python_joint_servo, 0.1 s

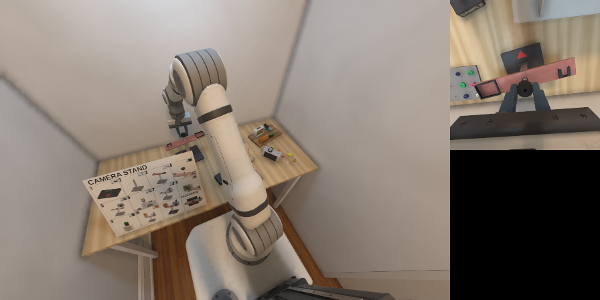R joints -10 35 94 1 52 -167, 625 105 203, 1 1 -100, 5 100 1, 27. Torso joints 507. Base. Camera -5 121 774, 59 -25 -77, -38 -92 0
arm.servo_j([-0.179, 0.603, 1.632, 0.014, 0.899, -2.918])
arm.gripper.move(0.027)
torso.move(0.507)
base.move(0.000, 0.000, 0.000)

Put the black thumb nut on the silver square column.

arm.servo_j([-0.179, 0.607, 1.635, 0.015, 0.892, -2.918])
arm.gripper.move(0.001)
